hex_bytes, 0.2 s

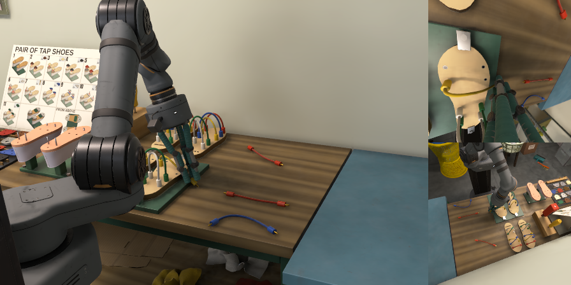R -88 569 1156, 26 95 -18, 89 -17 42, 14. Base. Camera 598, -2 39 92, 100 6 0

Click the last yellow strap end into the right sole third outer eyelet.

7F98047A7819854822FFF800800800
